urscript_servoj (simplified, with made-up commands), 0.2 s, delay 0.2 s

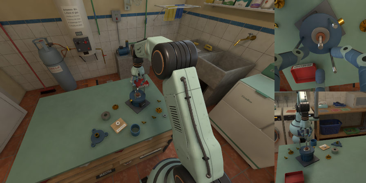R joints 3 37 73 0 66 -52, 597 -27 1069, -1 0 -100, 65 76 -1, 43, tips 0 -30 147, 25 14 146, -25 15 146. Torso joints 319. Base. Camera 44 182 1573, 66 -25 -71, -35 -94 0
servoj([0.0450, 0.6428, 1.2717, 0.0004, 1.1604, -0.9030])
rq_move(179)
set_thumb([0.000, -0.030, 0.147])
set_index([0.025, 0.014, 0.146])
set_middle([-0.025, 0.015, 0.146])
set_torso([0.319])
set_base([0.000, 0.000, 0.0000])

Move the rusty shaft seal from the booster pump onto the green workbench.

servoj([0.0439, 0.6618, 1.2958, 0.0022, 1.1156, -0.9031])
rq_move(178)
set_thumb([0.000, -0.029, 0.147])
set_index([0.026, 0.014, 0.146])
set_middle([-0.026, 0.015, 0.146])
